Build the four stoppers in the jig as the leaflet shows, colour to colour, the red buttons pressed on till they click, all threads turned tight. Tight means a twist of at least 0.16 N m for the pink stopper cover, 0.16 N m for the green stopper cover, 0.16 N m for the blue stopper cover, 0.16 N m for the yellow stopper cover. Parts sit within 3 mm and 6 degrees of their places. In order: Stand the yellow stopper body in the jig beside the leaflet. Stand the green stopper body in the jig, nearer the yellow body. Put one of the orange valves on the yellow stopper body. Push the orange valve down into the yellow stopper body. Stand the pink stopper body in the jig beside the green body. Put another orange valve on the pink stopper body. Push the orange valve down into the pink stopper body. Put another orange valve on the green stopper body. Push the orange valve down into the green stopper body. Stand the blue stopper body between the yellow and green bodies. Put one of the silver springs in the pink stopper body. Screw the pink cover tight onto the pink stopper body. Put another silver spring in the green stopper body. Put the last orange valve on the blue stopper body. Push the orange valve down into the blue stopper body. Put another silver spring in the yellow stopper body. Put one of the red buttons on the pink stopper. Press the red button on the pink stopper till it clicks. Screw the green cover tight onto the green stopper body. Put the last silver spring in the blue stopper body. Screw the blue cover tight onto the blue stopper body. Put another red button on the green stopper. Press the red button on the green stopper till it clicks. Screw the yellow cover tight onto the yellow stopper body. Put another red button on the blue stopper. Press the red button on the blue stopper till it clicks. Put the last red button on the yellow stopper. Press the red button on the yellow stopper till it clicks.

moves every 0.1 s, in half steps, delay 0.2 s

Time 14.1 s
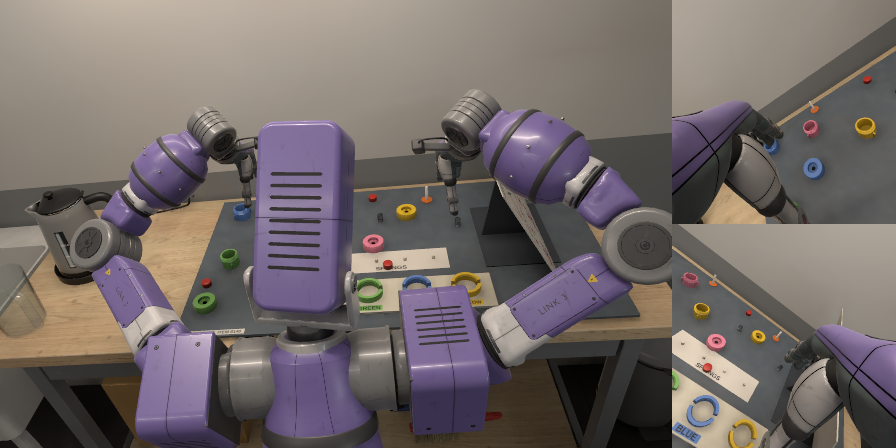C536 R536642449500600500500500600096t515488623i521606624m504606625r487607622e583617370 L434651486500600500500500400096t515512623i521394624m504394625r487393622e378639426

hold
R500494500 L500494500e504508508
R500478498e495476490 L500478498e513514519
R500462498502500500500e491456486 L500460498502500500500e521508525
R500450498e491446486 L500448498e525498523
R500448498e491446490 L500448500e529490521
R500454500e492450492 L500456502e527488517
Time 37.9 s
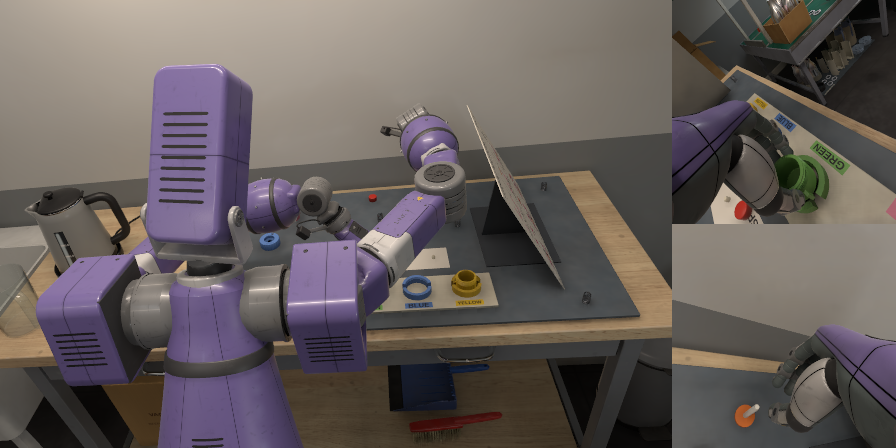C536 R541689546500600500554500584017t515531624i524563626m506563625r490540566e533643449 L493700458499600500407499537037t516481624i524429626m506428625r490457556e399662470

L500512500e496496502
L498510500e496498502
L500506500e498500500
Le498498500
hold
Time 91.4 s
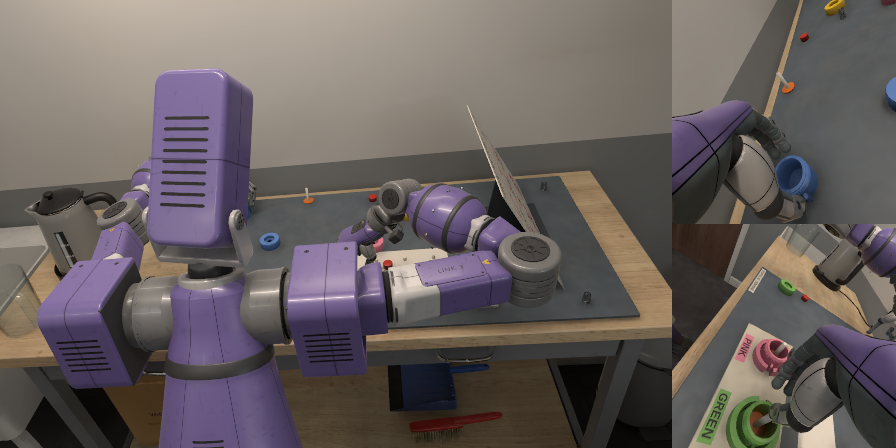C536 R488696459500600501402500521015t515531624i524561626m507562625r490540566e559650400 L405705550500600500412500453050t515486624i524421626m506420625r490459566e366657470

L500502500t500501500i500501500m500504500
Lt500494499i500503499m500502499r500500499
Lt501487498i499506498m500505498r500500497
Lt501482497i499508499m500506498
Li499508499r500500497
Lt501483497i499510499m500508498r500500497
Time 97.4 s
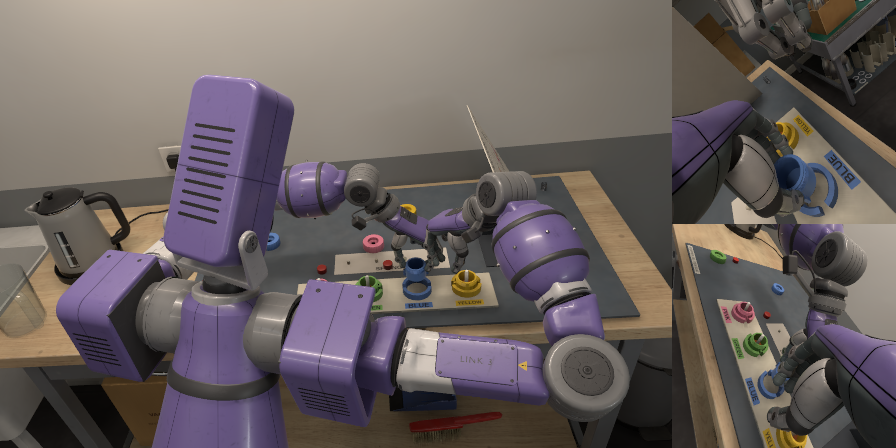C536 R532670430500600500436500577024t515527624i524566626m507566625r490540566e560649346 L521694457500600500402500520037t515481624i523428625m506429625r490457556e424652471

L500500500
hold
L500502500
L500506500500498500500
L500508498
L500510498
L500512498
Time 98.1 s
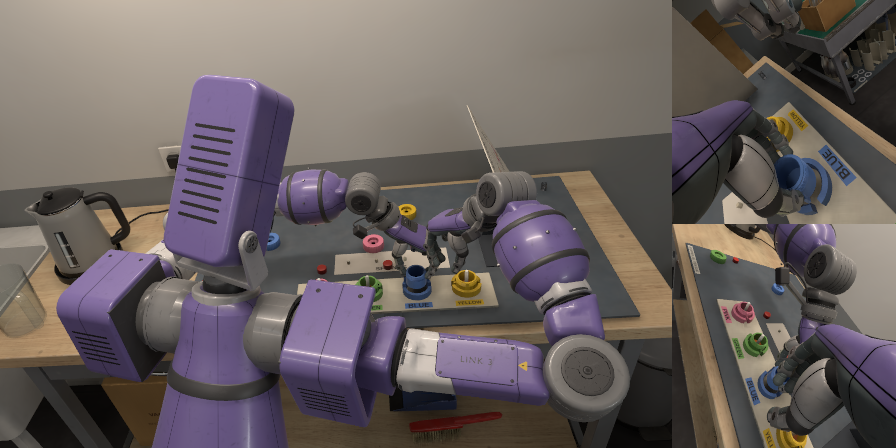C536 R532670430500600500436500577024t515527624i524566626m507566625r490540566e560649346 L521698457500600500402500519037t515481624i523428625m506429625r490457556e424654471

L500512500
L500512500
L500512500
L500510500
L500510500
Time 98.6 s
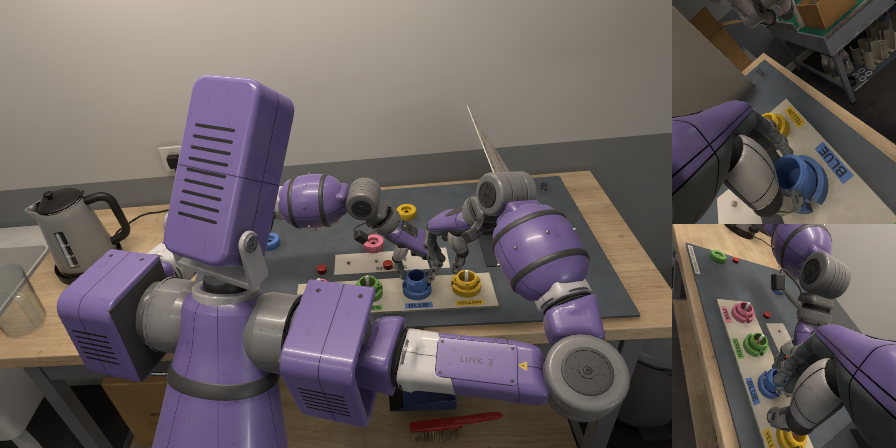C536 R532670430500600500436500577024t515527624i524566626m507566625r490540566e560649346 L521701457500600500402500519037t515481624i523428625m506429625r490457556e424656471

L500512500
L500508500
hold
hold
Lt501489498i499506499m500504499
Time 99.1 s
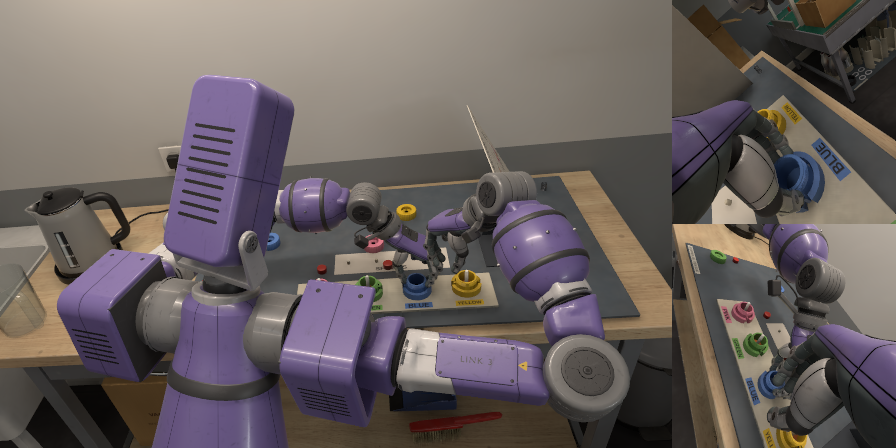C536 R532670430500600500436500577024t515527624i524566626m507566625r490540566e560649346 L521704457500600500402500519037t515481624i523428625m506429625r490457556e424658471

L500500500t500497500i500501500m500501500
Lt500501500i500499500m500499500
Lt500501500i500499500m500499500
Lt500502500i500498500m500498500
L500496500t500502500i500498500m500497500
L500476500t500504500i500494500m500494500r500501502
R498500504 L494454504500498498500t500501500i500497500m500497500r500501505
R493506520500506500500 L475446523500488500500t500506500i500493500m500493500r500501505e471464514
R486512541500512500500 L454452544500478500500t500506500i500493500m501492500r500501505e451462519
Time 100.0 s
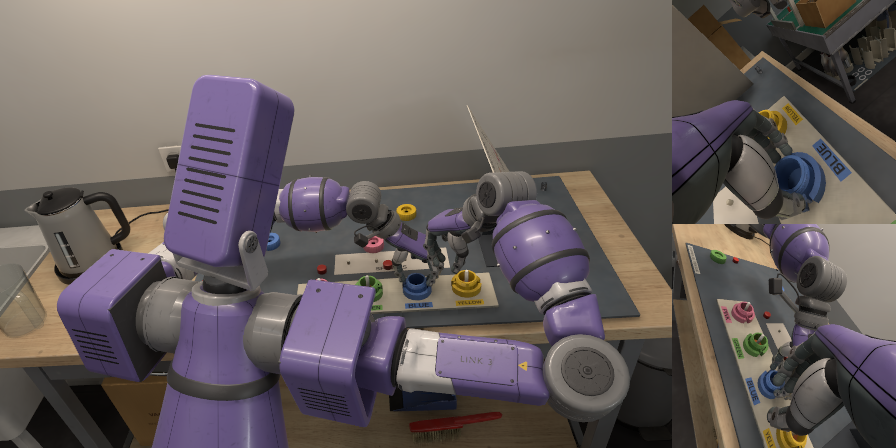C536 R532670430500600500436500577024t515527624i524566626m507566625r490540566e560649346 L521702457500600500402500519046t515485624i523424626m506424625r490457556e424657471

R479516559500514500500 L433462564500468500500r500501505e429470522
R476522573500518500500 L420470576498460500500r500501504e415476520
R472528588500522500500 L414478581498456500500r500501503e409480517
R467530600502524500500 L410478585500454500500
R465534606502522500500 L410484585500454502500
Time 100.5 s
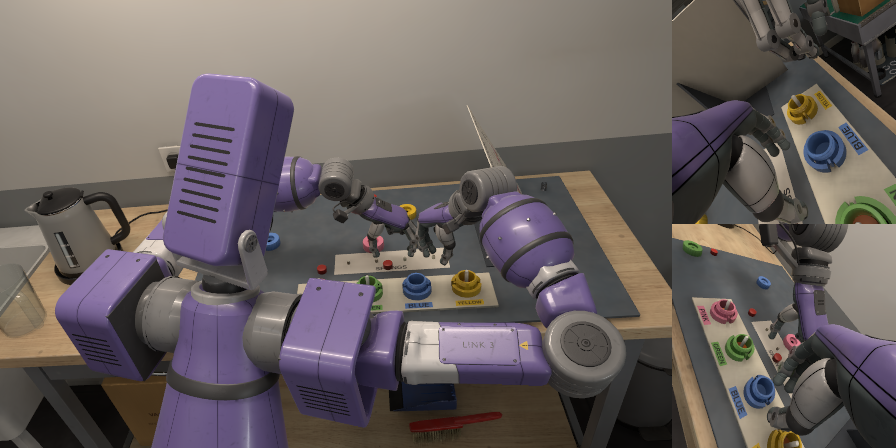C536 R529673440500600499443501582024t515527624i524566626m507566625r490540566e562647356 L509691467500600500400500500061t515491624i524415626m506415625r490459564e409649476

R466534610502520500500 L408484587500452500500
R468536610502518500500 L410488585500454500500e426488496
R470538612502514498500 L408488587500454502500e429484492
R472536610502510498500 L410490585500454502500
R472536612e465504600 L410492585500454500500
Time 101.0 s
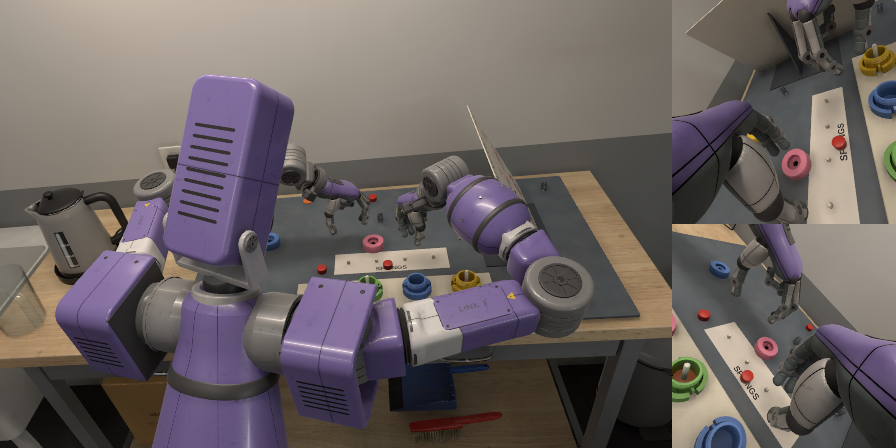C536 R519683471499600499462501592024t515527624i524566626m507566625r490540566e562648383 L482686493501600500412501453062t515492624i524415626m507414625r490460566e386645477

R472538612502500500500 L418500578500458500500
R474534610502494500500 L431506566500466502500
R476538611502488500500 L448514549500474502500
R480536611502484500500 L466520532502484500500
R483532601502482498500 L483514515502492500500
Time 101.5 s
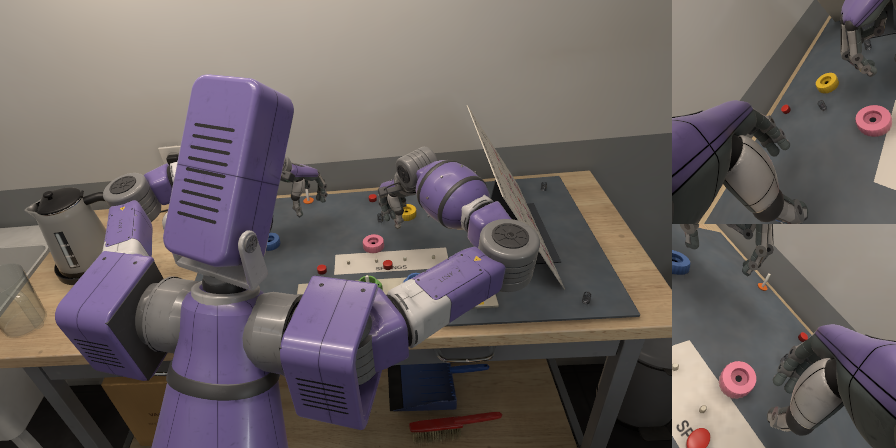C536 R511693500500600499464501593024t515527624i524566626m507566625r490540566e552650411 L460685514501600500437500423062t515492624i524415626m507414625r490460566e372644474

R485528589502480498500
R488520571502484500500
R492514548502488500500
R497506526
hold
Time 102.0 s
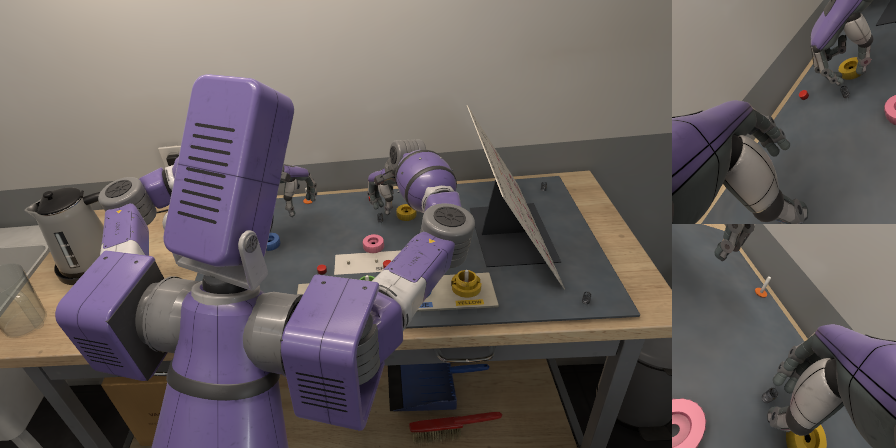C536 R507700524500600499450501587024t515527624i524566626m507566625r490540566e530656434 L455687519500600500443501418062t515492624i524415626m507414625r490460566e370646473

hold
hold
R496508496
R491516490
R494526492
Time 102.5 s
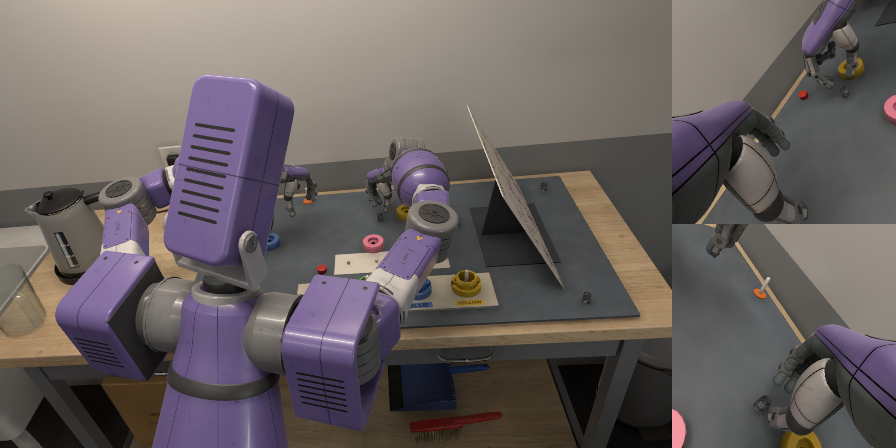C536 R506702529500600500447500585024t515527624i524566626m507566625r490540566e526656437 L455687518500600501443501418062t515492624i524415626m507414625r490460566e370646473

R498532496500498500500t500502500i500496500m500497500e502510498
R498526500t500504500i500494500m500495500
R500514502t500504500i500494500m500495500
R500508500t500504500i500494500m500495500
Rt500504500i500494500m500495500
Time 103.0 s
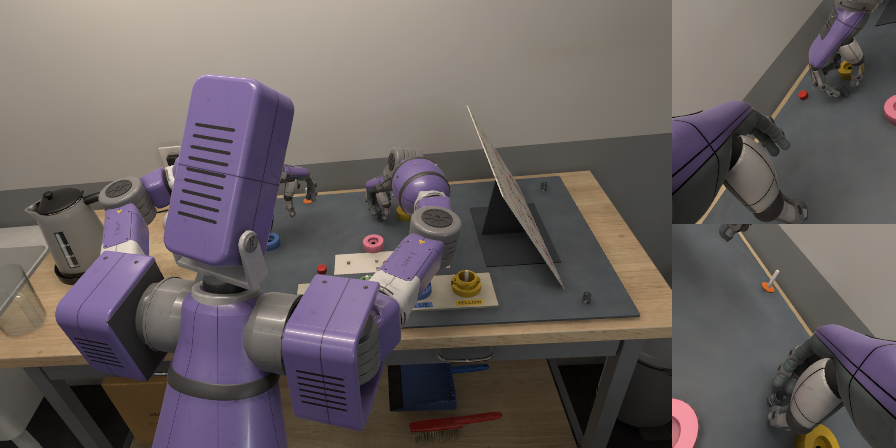C536 R505708528500600500446500584019t515529624i524563626m507563625r490540566e527658435 L455687518500600501443501418062t515492624i524415626m507414625r490460566e370646473

Rt500504500i500494500m500495500
Rt500504500i499493500m500495500
Rt500503499i499498499m500499499
Rt501505498r500500497
hold
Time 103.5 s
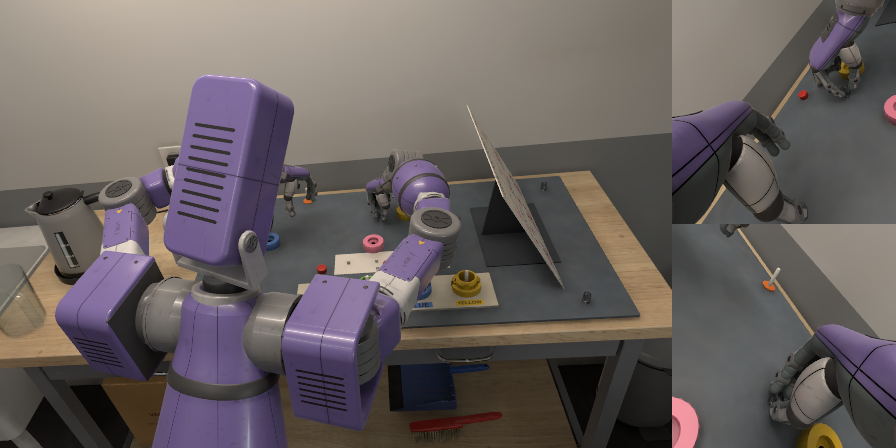C536 R505709528500600500446500584008t515533625i524555627m507557626r490540566e527659436 L455687518500600501443501418062t515492624i524415626m507414625r490460566e370646473

Rt501504499m499499499r500500497
Ri499497499m499498499r500501498
hold
hold
hold
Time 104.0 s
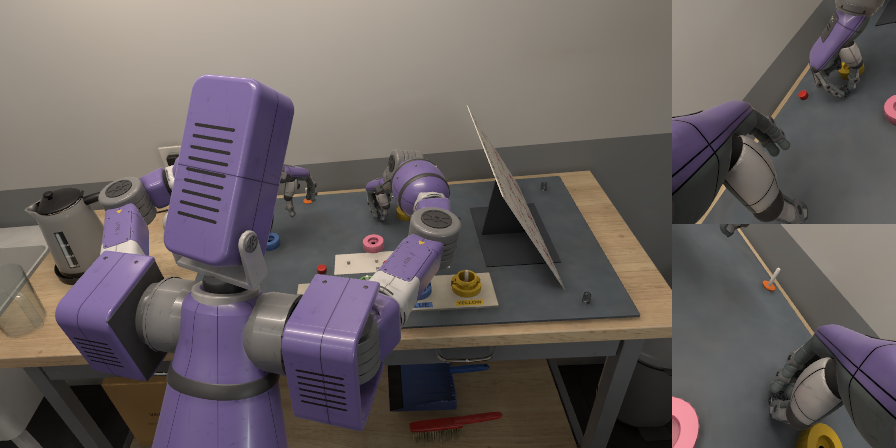C536 R505709528500600500446500584008t515534624i524556626m506558625r490541562e527659436 L455687518500600501443501418062t515492624i524415626m507414625r490460566e370646473

R498476496
R493454488
R482446467500498500500t499503499r500500499
R469448444500496500500
R456452422500494500500e560474453
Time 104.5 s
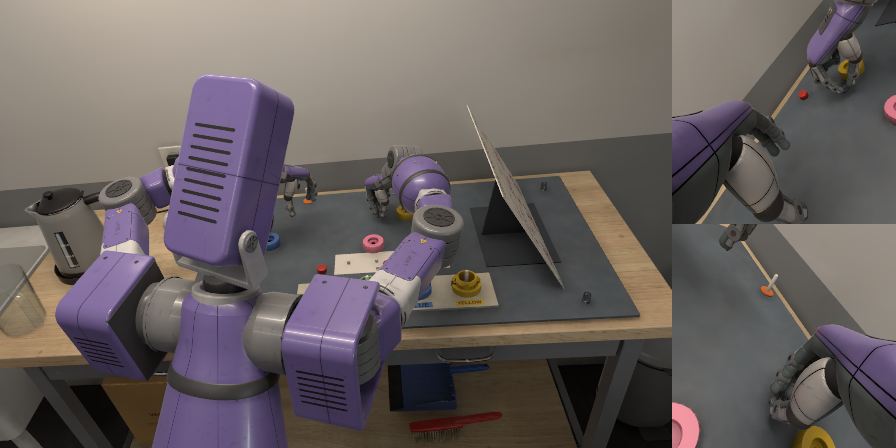C536 R504704527500600500446500584008t515533624i524555626m506557625r490541562e529657435 L455687518500600501443501418062t515492624i524415626m507414625r490460566e370646473

R447460407500494500500e557474449
R443468397498492502500e550478451
R438474393498492502500e542482454 Le500494500
R438480391498492502500e534486458
R438480391498490500500e528486462
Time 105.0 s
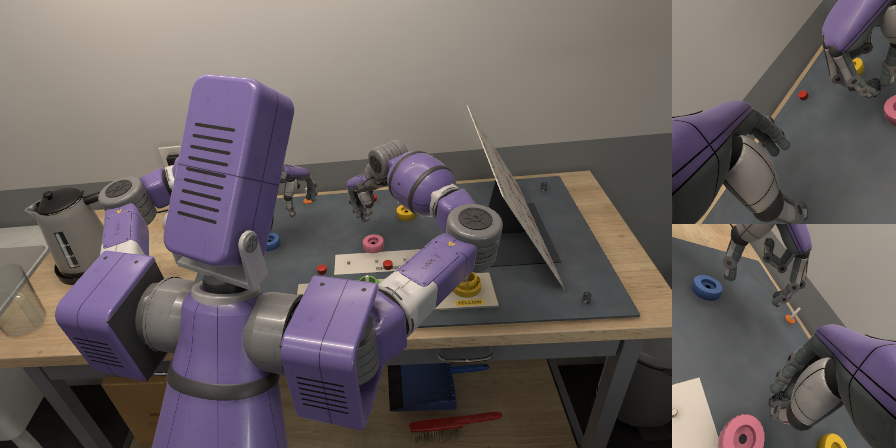C536 R492692505501600501442500581008t514533624i524555626m506557625r490541561e544650422 L455687518500600501443501418062t515492624i524415626m507414625r490460566e370646473

R436484387498490500500e522488469
R436488391498492500500e513488479
R443492401498492502500e509490484
R452500414498492502500e505494490
R463512436
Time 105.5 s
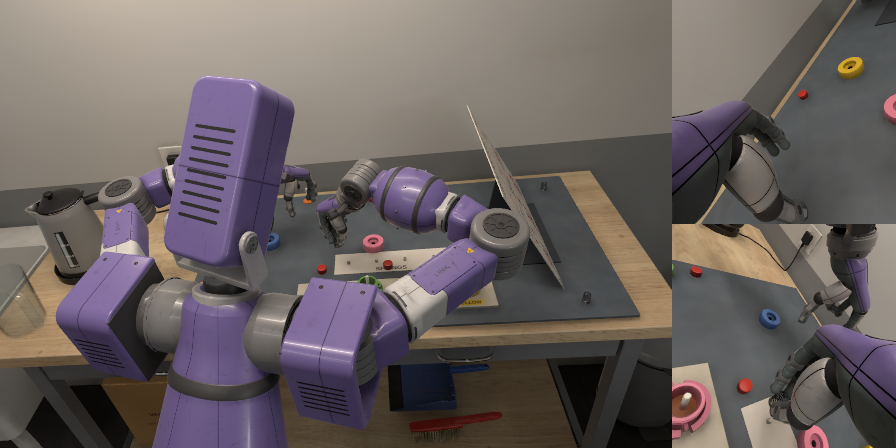C536 R475687476501600501436500577008t514533624i524555626m506557625r490541561e551647413 L455687518500600500443501418062t515492624i524415626m507414625r490460566e369645473

R474518457498496500500
R487512481
R496506494
hold
hold
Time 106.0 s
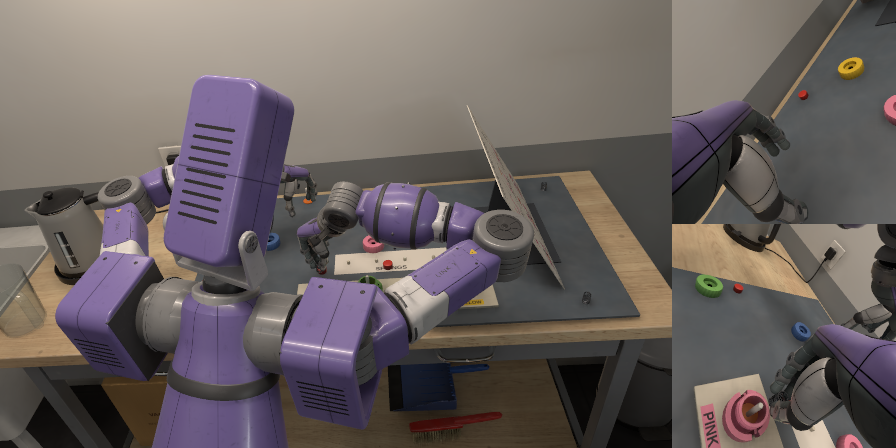C536 R466689460500600500433500574008t514533624i524555626m506557625r490541561e551647411 L455687518500600501443501418062t515492624i524415626m507414625r490460566e369645473

R498506498
R496512494
R496516494
R496514494
R496512496
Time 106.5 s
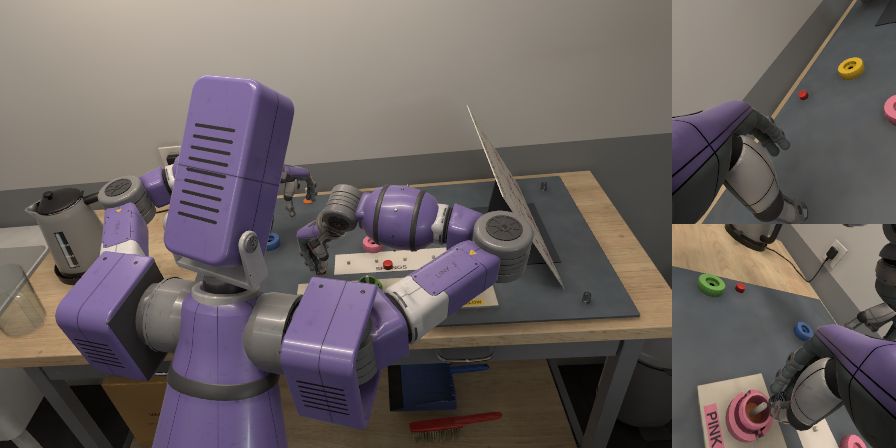C536 R466691460500600500433500574008t514533624i524555626m506557625r490541561e551648412 L455687518500600501443501418062t515492624i524415626m507414625r490460566e370645473

R498512498
R500514500
R500518500
R500518500
R500520500
